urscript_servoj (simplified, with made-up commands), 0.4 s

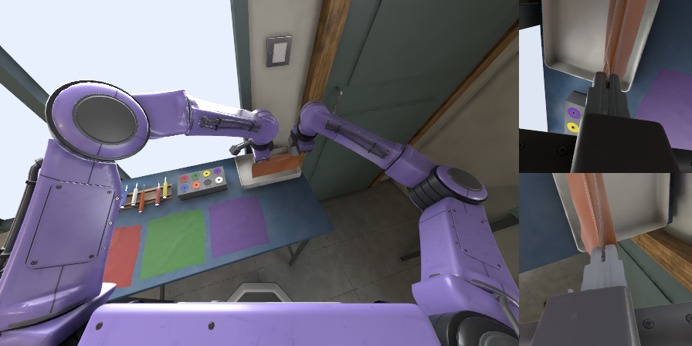R joints 84 36 98 86 -75 -96 -26, 619 -143 157, 27 8 -96, 93 25 28, 2. L joints 126 -4 41 80 -38 -62 2, 579 8 156, 28 8 -96, -93 -25 -29, 2. Torso joints 743. Base. Head 0 52. Camera 126 0 652, 62 0 -79, 0 -100 0
right: servoj([1.4703, 0.6262, 1.7049, 1.4927, -1.3085, -1.6783, -0.4591])
right: rq_move(250)
left: servoj([2.2030, -0.0657, 0.7095, 1.3919, -0.6633, -1.0823, 0.0403])
left: rq_move(249)
set_torso([0.743])
set_base([0.000, 0.000, 0.0000])
set_head([-0.0004, 0.9077])

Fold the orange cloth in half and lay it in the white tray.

right: servoj([1.4574, 0.4548, 1.7217, 1.2278, -1.4300, -1.5447, -0.5979])
left: servoj([2.1150, -0.0707, 0.6553, 1.2225, -0.7233, -1.0559, -0.0501])
set_torso([0.745])
set_base([0.000, 0.000, 0.0006])
set_head([-0.0033, 0.9096])
